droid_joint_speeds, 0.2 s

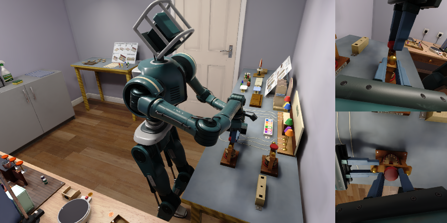R joints 78 13 -88 96 -101 90 65, 405 18 144, -1 0 -100, 31 -95 0, 36. L joints 16 36 -34 92 -61 61 -89, 405 64 104, 1 -98 -17, -100 -1 0, 21. Torso joints 463. Base. Camera 508 -875 777, -41 78 -48, 90 43 -6

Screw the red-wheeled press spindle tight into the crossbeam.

[-0.12, 0.03, 0.13, 0.05, -0.11, 0.08, 2.01, 0.70, 0.00, 0.00, 0.00, 0.01, 0.00, 0.00, 0.00, 1.00, 0.000, 0.000, 0.000, 0.00]
